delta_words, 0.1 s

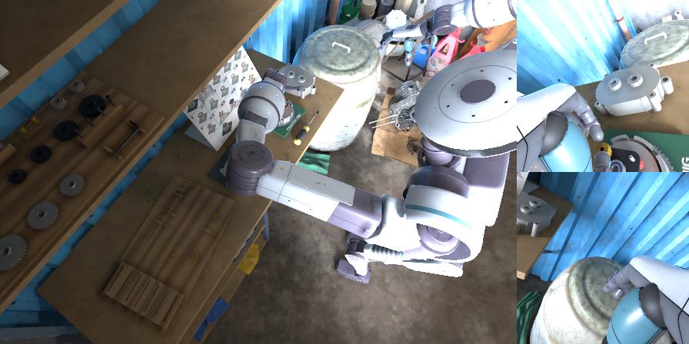R 562 1034 1072, 0 100 0, -68 0 73, 119, tips 21 -14 152, 30 130 154, 6 130 155. L 32 1082 889, 0 100 0, 1 0 -100, 8, tips 24 -38 133, 26 -78 135, 9 -54 93. Base. Camera 1185, -5 90 43, 100 5 0

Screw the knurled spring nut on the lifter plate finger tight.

R left 2 up 1 tipaway 0t500500500 L left 2 down 1 near 1 ccw 16 close 1t499500500i500500500m500500500 B500500500
